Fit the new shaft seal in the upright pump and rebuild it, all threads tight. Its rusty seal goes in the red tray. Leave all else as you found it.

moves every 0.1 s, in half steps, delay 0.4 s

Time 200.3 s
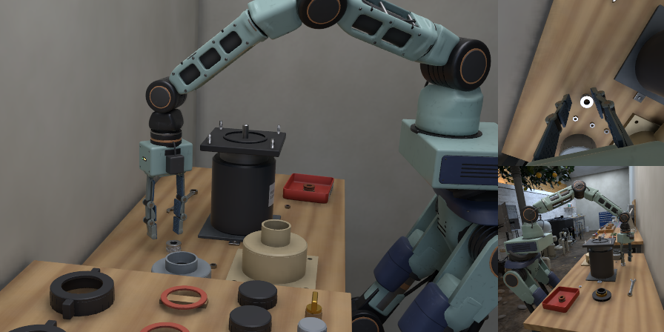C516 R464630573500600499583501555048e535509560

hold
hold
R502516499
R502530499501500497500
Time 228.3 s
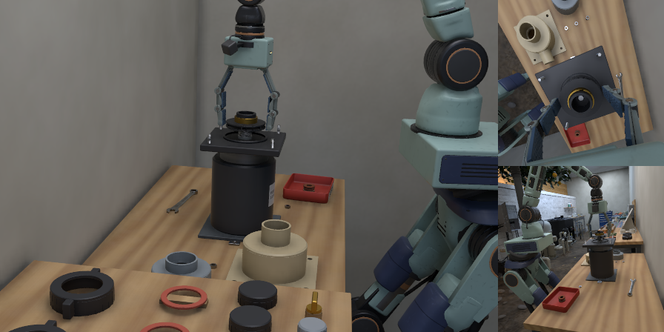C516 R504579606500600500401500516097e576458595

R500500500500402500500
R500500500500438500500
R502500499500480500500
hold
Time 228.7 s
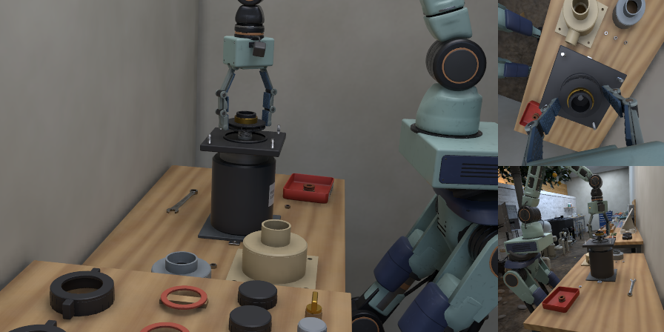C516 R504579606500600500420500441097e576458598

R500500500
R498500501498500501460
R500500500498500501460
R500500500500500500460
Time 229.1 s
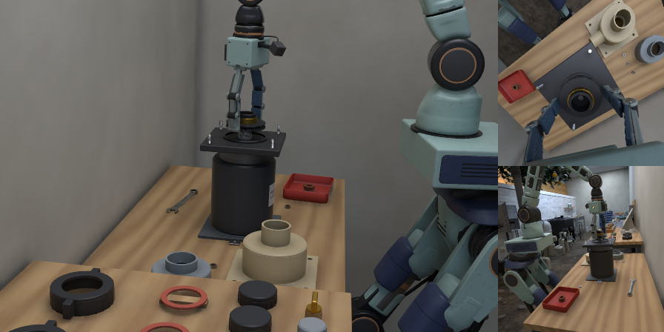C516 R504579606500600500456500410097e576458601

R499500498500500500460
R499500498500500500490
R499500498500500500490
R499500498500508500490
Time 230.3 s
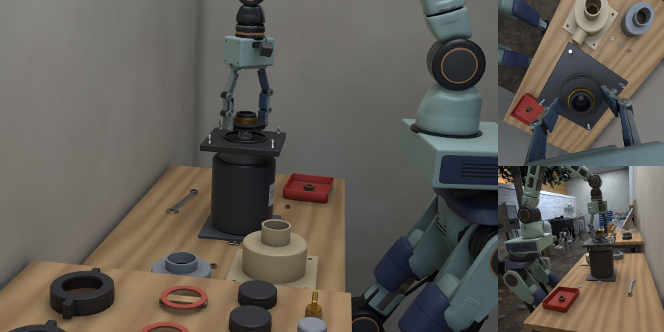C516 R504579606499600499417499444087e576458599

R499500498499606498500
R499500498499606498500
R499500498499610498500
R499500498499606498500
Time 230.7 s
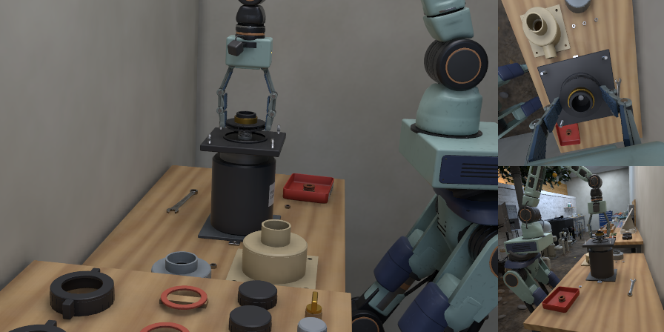C516 R504579606499600500402499521087e576458595

R499500498499608498500
R499500498498608501500
R500500500498606501500
R500500500498606501500
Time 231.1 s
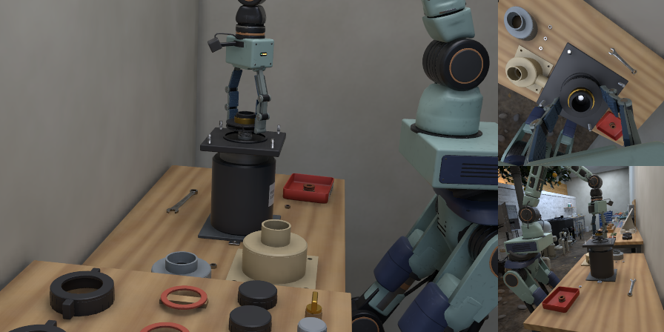C516 R504579606499600500446500584087e576458591

R500500500497606499500e494506475
R500500500498604501500
R500500500498606501500
R500500500498606501500
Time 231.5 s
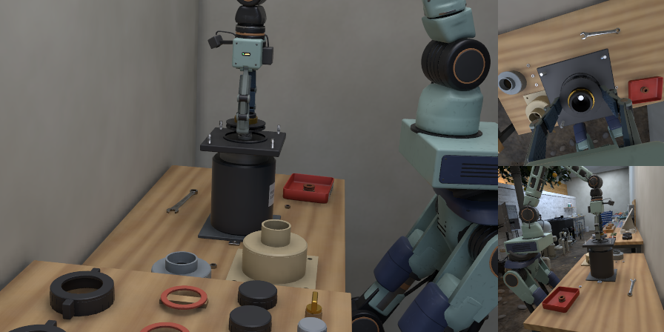C516 R504579606499600500523500597087e575459588

R500500500498606501500
R500500500501608502500
R500500500501606502500
R500500500500604500500
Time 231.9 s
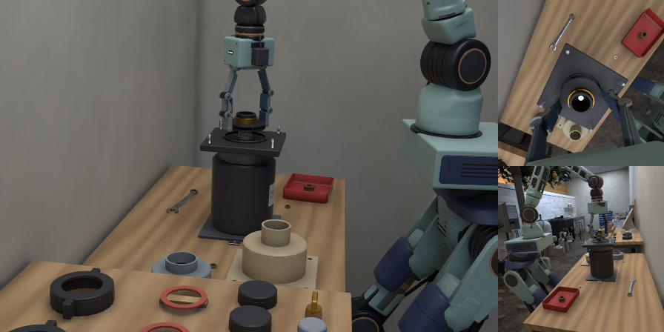C516 R504579606500600500586500551087e574460582

R500500500500606500500
R500500500501606502500e493514462
R500500500500606500500
R500500500500598500510
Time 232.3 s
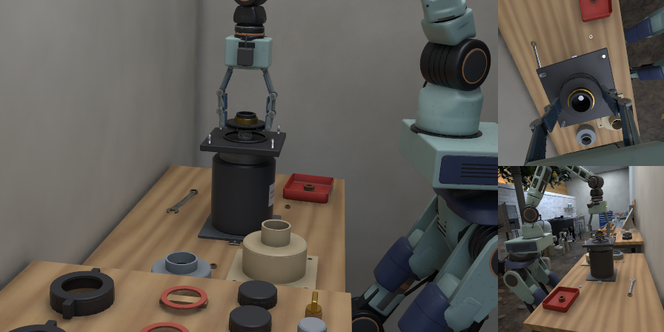C516 R504579606500600500597500474087e573461577

R500500500500560500500
R500500500502522499500
hold
R500500500500492500500
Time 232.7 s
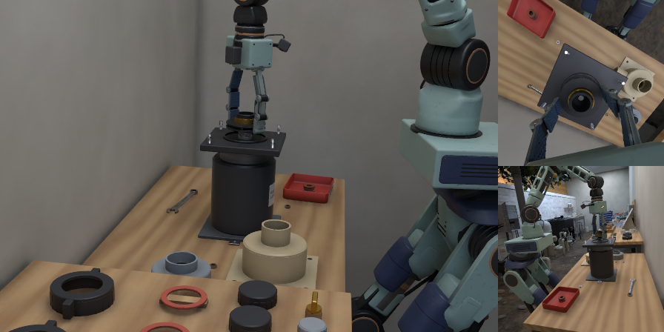C516 R504579606500600499549499413087e571464570

R500500500500456500500
R500500500500416500500
R500500500500398500500
R500500500500392500500
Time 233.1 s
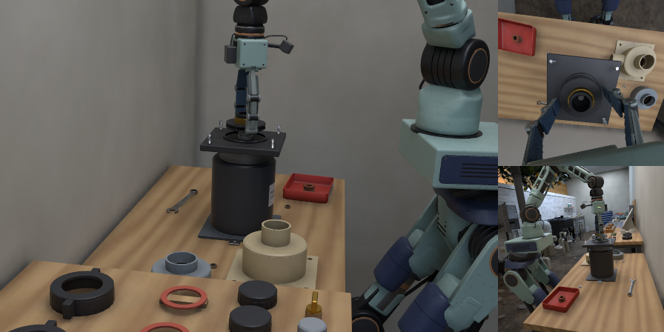C516 R504579606500600500523500403097e570466567

R500500500500394500500
R500500500500396500500
R500500500500394500500
R500500500500396500500
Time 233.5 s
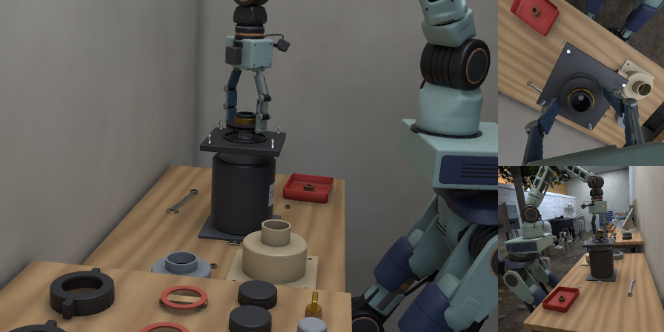C516 R504579606500600500569500427097e572463572

R500500500498396501500
R500500500500396500500
R500500500500396500500
R500500500500396500500
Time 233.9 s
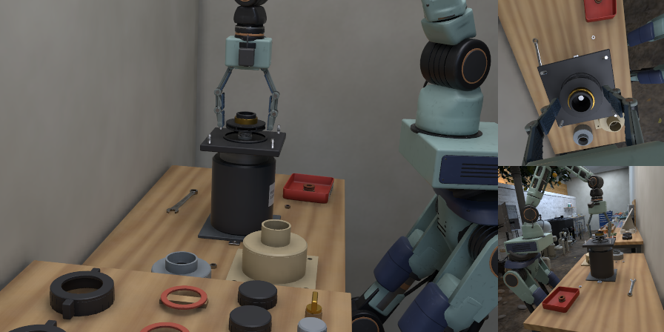C516 R504579606500600500600500499097e573461579

R500500500500396500500e501498513
R500500500500394500500
R500500500500392500500
R501500502500392500500
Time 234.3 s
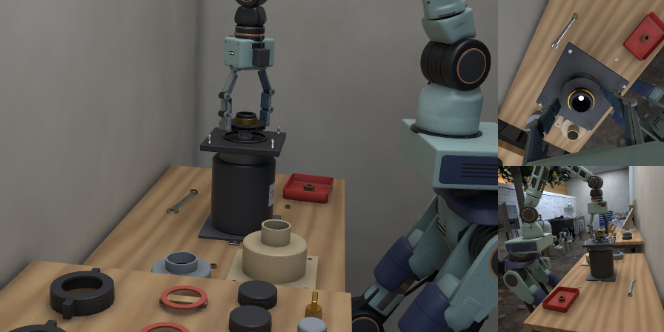C516 R504579606499600500571500571097e574459585

R500500500500394500500
R499500498500394500500
R500500500500394500500
R500500500500394500500
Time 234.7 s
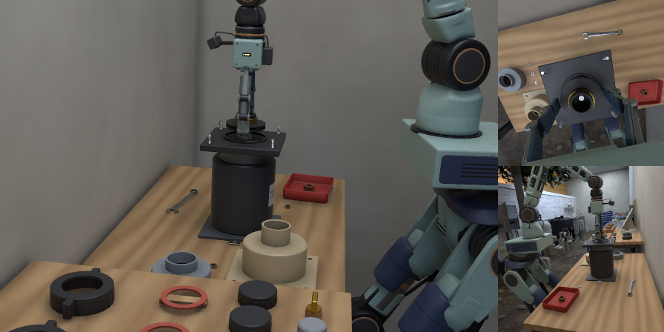C516 R504579606499600500499500600097e575459589

R500500500500396500500
R500500500500396500500
R500500500500394500500
R500500500500392500500
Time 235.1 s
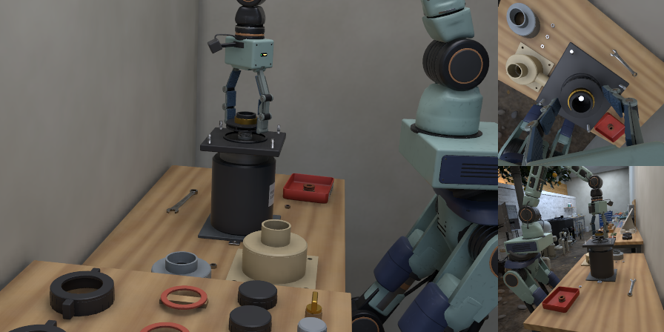C516 R504579606500600500427500569097e575458593

R500500500500396500500
R500500500500394500500e502500508
R500500500500396500500
R500500500500400500500
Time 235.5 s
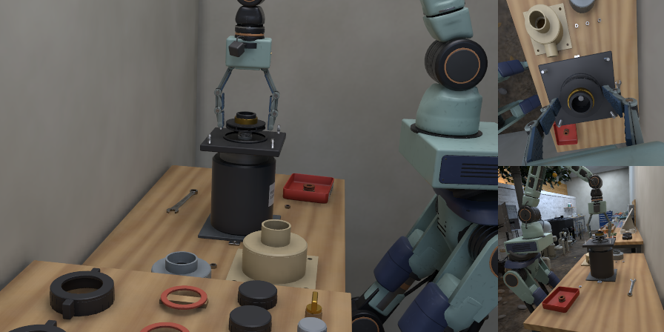C516 R504579606500600500400500496097e576458597

R499500503500438500500
R500500500
R499500498500498500500
R500500500
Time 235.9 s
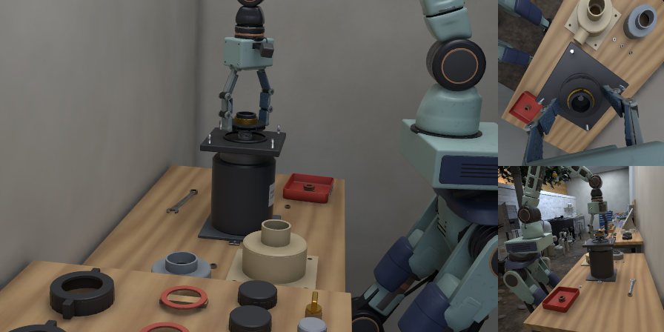C516 R504579605500600500433500426097e576458599

R501500502500500500460
R500500500500500500460
R500500500498500501460
R500500500498500501460
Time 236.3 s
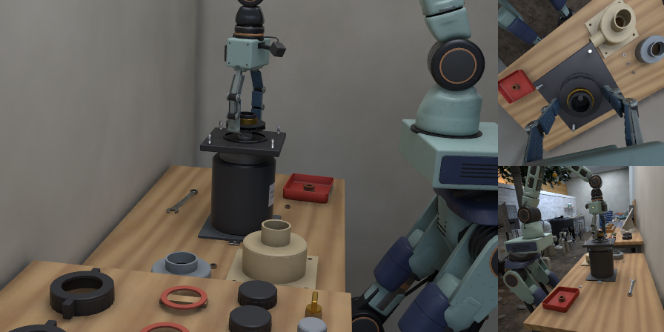C516 R504579606500600500456500410097e576458600

R499500498500500500490
R499500498498500501490
R500500500498508501490
R500502500500544500500
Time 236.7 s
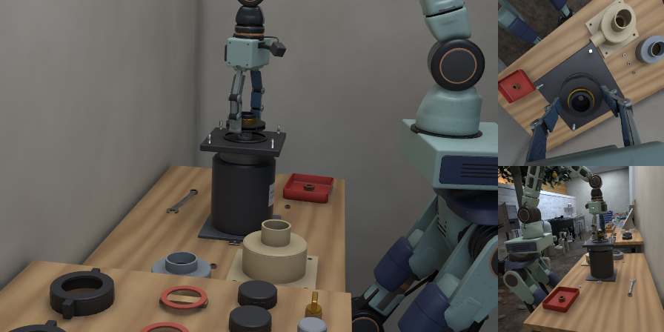C516 R504579606500600500456500410086e576458600

R499502498500584500500
R499502498500604500500
R499502498500608500500
R499502498500606500500
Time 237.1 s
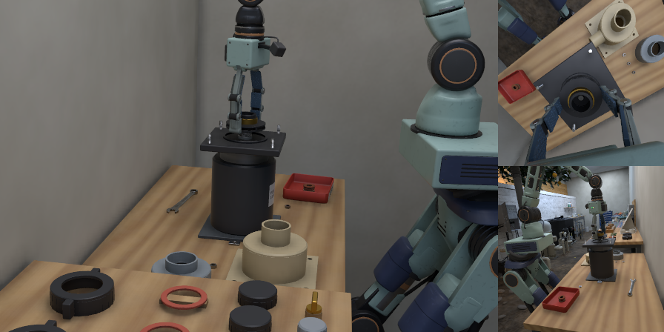C516 R504579606500600500454500411086e576458600

R499502498500606500500
R499502498500604500500
R499502498500604500500
R499502498500606500500
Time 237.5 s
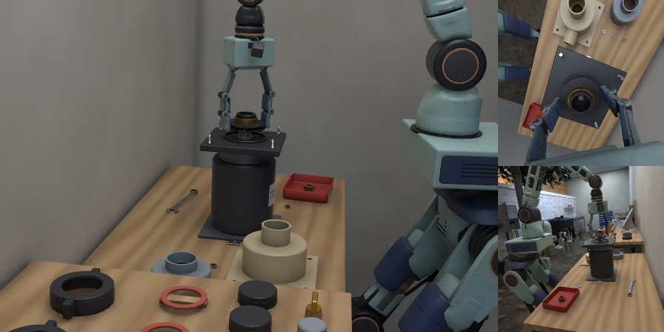C516 R504579606500600500407500463086e576458598

R499500498500606500500
R499500498500608500500e497502476
R499500498500606500500
R499500498500606500500
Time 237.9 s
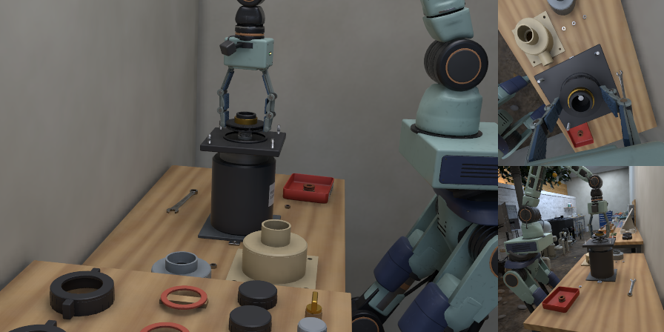C516 R504579606500600500408500540086e575458595

R499500498500606500500
R499500498500608500500
R499500498500606500500
R498500501500606500500
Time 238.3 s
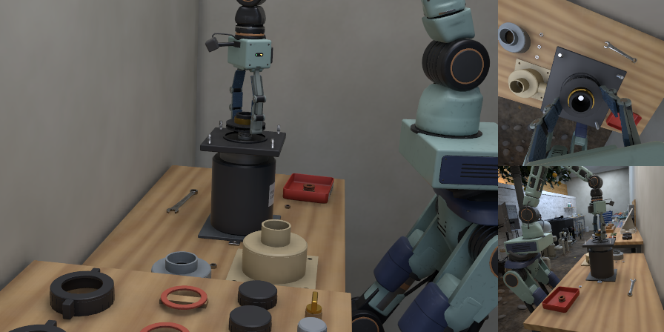C516 R504579606500600500464500593086e575459590

R498500501500606500500
R498500501500606500500
R500500500500606500500
R500500500500606500500e493508469
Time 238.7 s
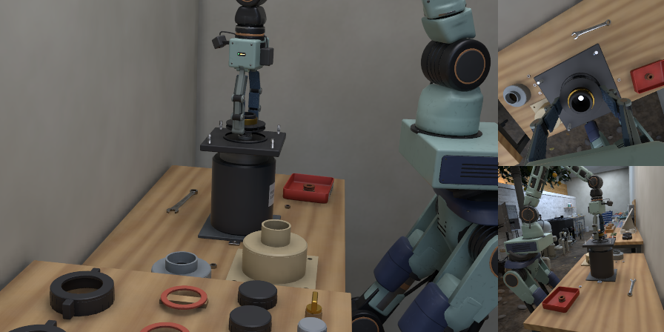C516 R504579606500600500542501591086e575459587

R500500500500608500500
R500500500500606500500
R500500500500606500500
R500500500500606500500
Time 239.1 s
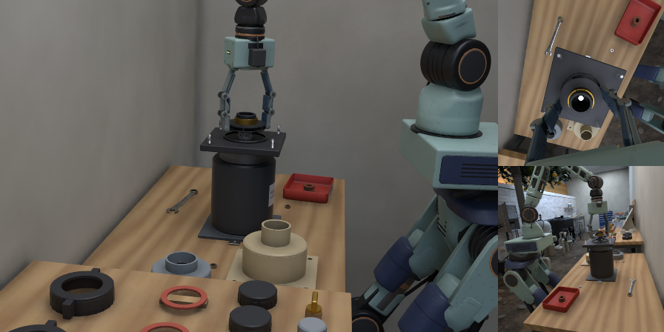C516 R504579606499600500594501534086e574460582

R500500500500608500500
R500500500499606498500
R500500500499598498511
R500500500499562498500
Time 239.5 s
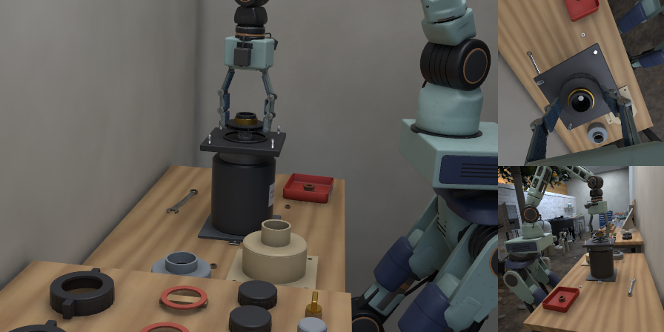C516 R504579606499600500590500456086e573462576

hold
R500500500500502500500
R500500500500492500500
R500500500500456500500
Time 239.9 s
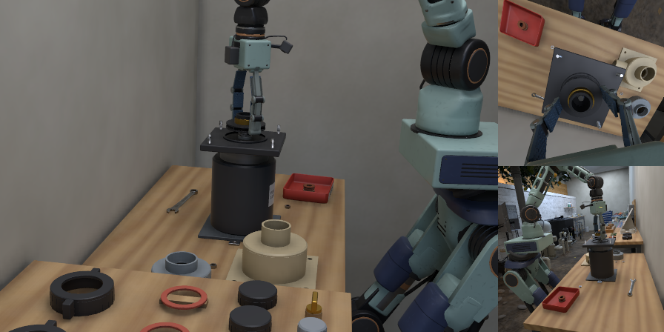C516 R504579606499600500533500405088e571465568

R500500500500416500500
R501500502500398500500
R500500500500394500500
R500500500500392500500
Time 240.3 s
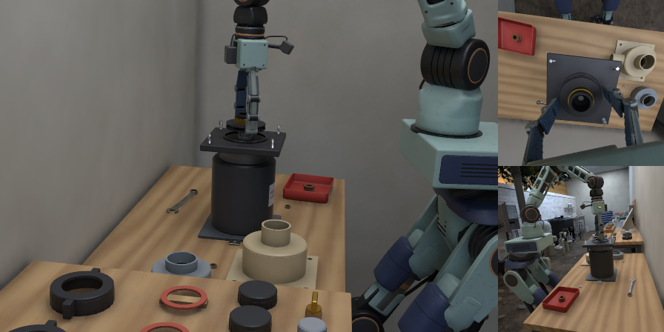C516 R504579606500600500525500403097e571465568

R500500500500392500500e506492525
R500500500500396500500
R500500500500396500500
R500500500500394500500
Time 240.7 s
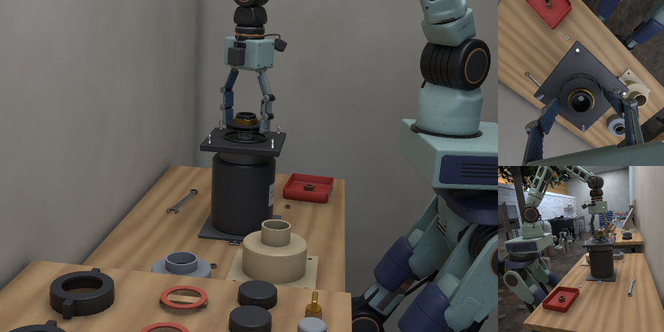C516 R504579606500600500581500442097e572462575

R500500500500394500500
R500500500500394500500
R500500500500394500500
R500500500500394500500
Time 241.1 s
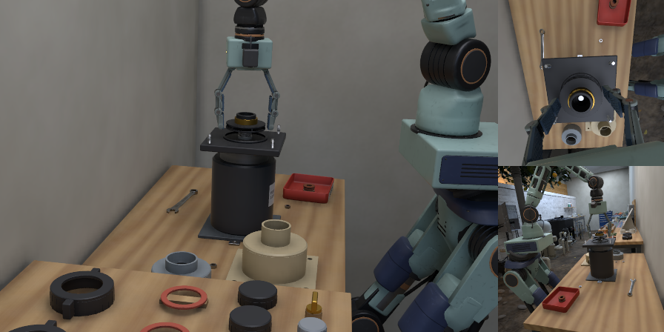C516 R504579606500600500598500518097e573461581

R500500500500394500500
R500500500500394500500
R500500500500396500500
R500500500500396500500
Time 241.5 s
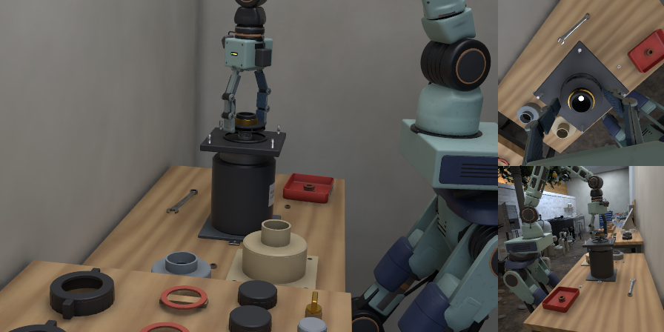C516 R504579606500600500555500583097e574459586

R500500500500396500500
R500500500500394500500
R500500500500394500500e499500510
R500500500500396500500
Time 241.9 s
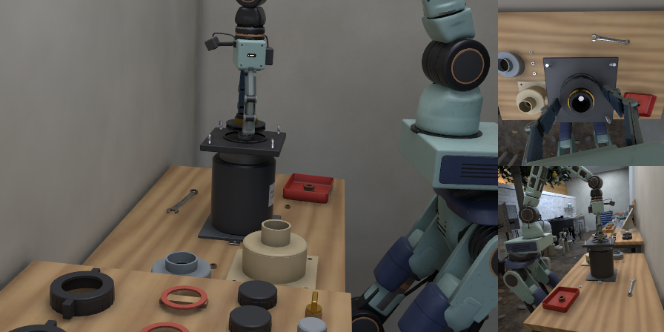C516 R504579606499600500479500598097e575459590

R500500500500392500500
R500500500500394500500
R500500500500394500500
R500500500500392500500
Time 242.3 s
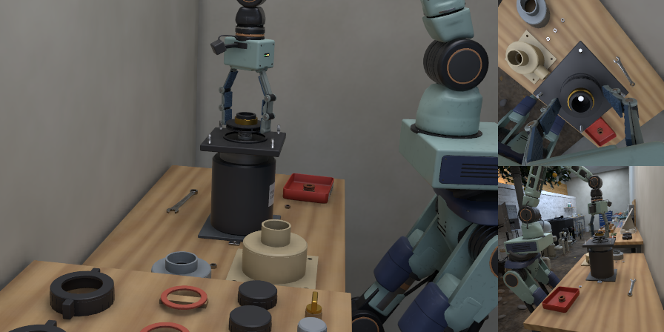C516 R504579606499600500416500554097e575458594

R500500500500392500500
R500500500500394500500
R500500500500402500500
R500500500500440500500
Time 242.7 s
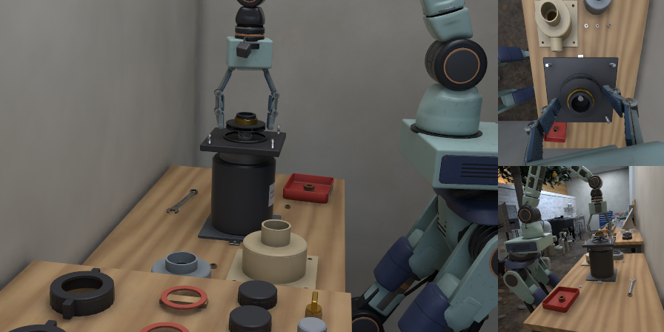C516 R504579606500600500403499477097e576458597

R500502500500478500500
hold
hold
R500500500500502500460
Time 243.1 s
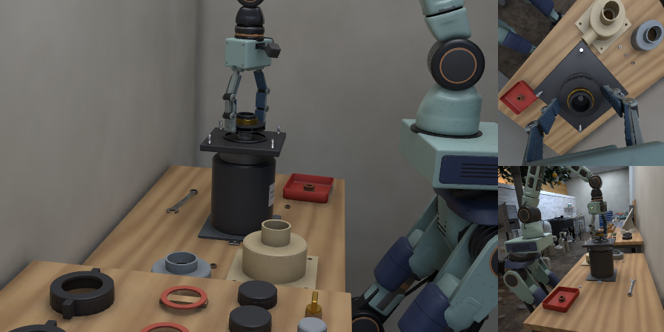C516 R504579606500600500447500415097e576458601

R500498500500500500460
R500498500500500500460
R500500500500500500460
R499500498500500500490
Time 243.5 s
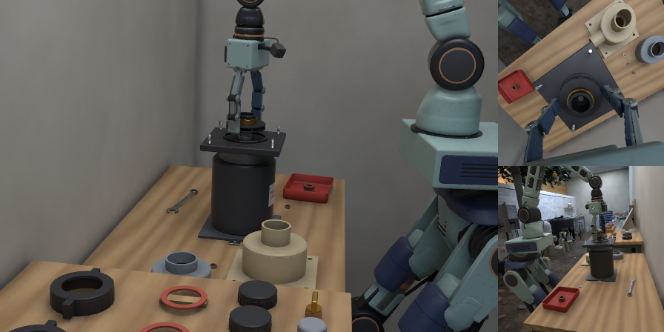C516 R504579606500600500455500410097e576458601

R499500498500500500490
R500500500500508500490
R500500500500546500500
R499502498500588500500
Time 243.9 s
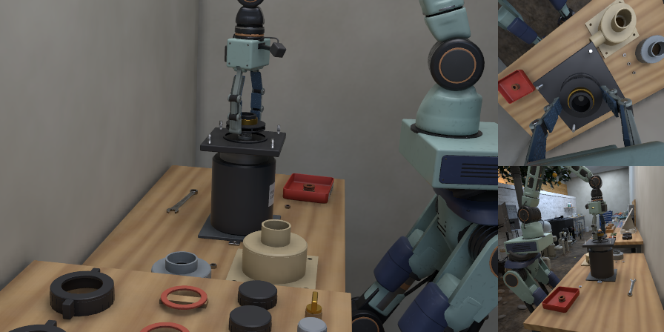C516 R504579606500600500456500410087e576458601

R499502498500606500500
R499502498500612500500
R499502498500610500500
R499500498500610500500e500500477
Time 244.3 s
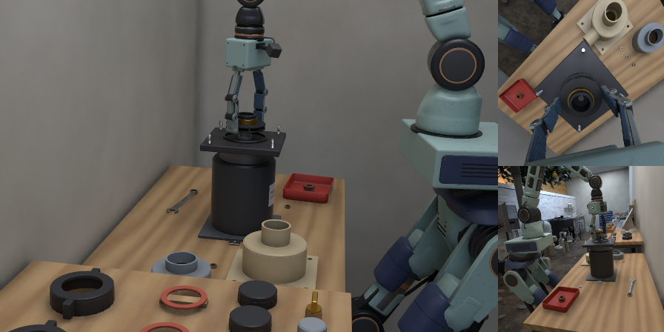C516 R504579606500600500436500423087e576458600

R499500498500610500500
R499500498500612500500
R499500498500610500500
R499500498500610500500
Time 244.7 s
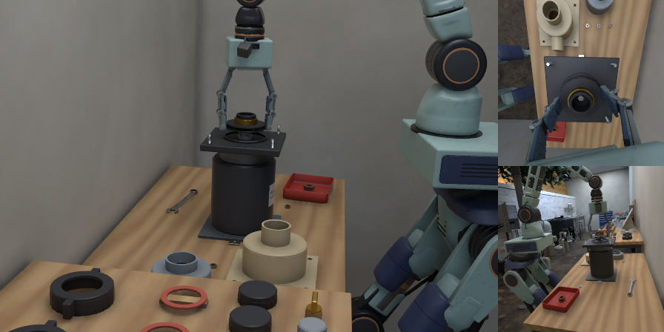C516 R504579606500600500400500495087e575458597

R499500498500612500500
R499500498500610500500
R499500498500612500500
R499500498500610500500
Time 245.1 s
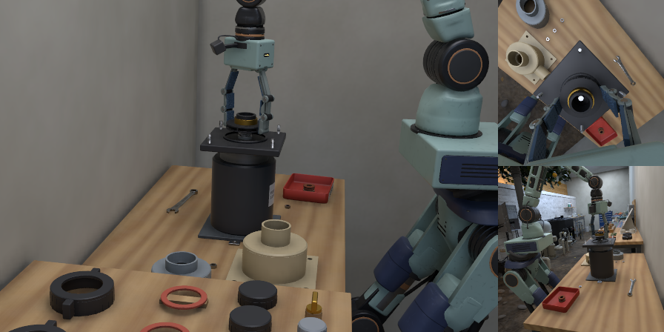C516 R504579606500600500430500571087e575458593

R499500498500608500500
R500500500500610500500e495504473
R500500500500612500500
R500500500500612500500
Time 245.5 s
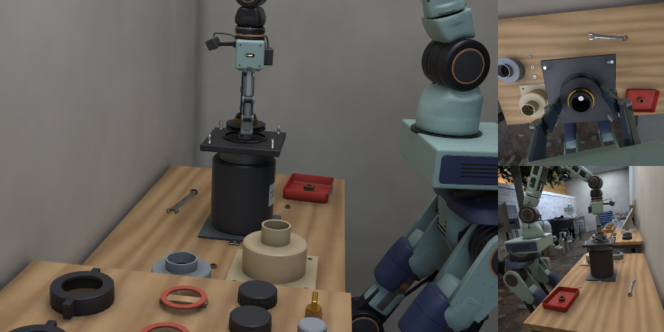C516 R504579606500600500506500600087e575459589

R500500500500612500500
R500500500500610500500
R500500500500610500500
R500500500500614500500
